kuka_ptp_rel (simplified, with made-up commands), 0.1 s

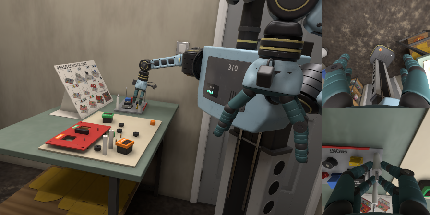R joints 86 137 -101 95 -86 67 75, 120 -682 875, 15 -8 -99, 47 88 0, 12, tips 19 -13 131, 19 15 131, -19 6 130, -19 -6 130. L joints 129 85 -96 133 -64 111 -9, 300 300 1092, 0 0 -100, 48 -88 0, 112, tips 19 66 131, 19 -66 131, -19 -66 131, -19 66 131. Torso joints 671. Base. Camera 631 542 1237, -46 -84 -28, -88 46 9

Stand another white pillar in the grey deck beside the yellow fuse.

R: PTP_REL {A1 -0.02, A2 0.06, A3 0.04, A4 0.09, A5 -0.02, A6 0.00, A7 0.04}
R: GRIP(18.2)
R: SET_thumb({thumb_x 0.0, thumb_y -2.7, thumb_z 0.3})
R: SET_index({index_x 0.0, index_y 2.5, index_z 0.3})
R: SET_middle({middle_x 0.0, middle_y 2.8, middle_z 0.2})
R: SET_ring({ring_x 0.0, ring_y -2.5, ring_z 0.3})
L: PTP_REL {A1 0.00, A2 0.07, A3 0.00, A4 0.00, A5 -0.03, A6 0.02, A7 -0.07}
